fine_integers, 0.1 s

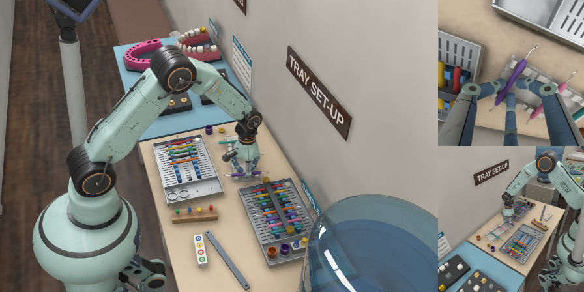R 462 153 32, 0 0 -100, 6 100 0, 21, tips 0 -19 147, 16 9 146, -16 9 146. Base. Camera 212 -934 1168, 10 73 -67, 99 -16 -2
46156,15283,3183,910,31392,53,2135,0,-1900,14658,1619,886,14618,-1631,886,14634,0,0,0

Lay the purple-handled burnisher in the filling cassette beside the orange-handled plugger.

46142,15279,2792,908,31374,57,2183,0,-1907,14657,1576,982,14670,-1598,910,14690,-7,-9,0
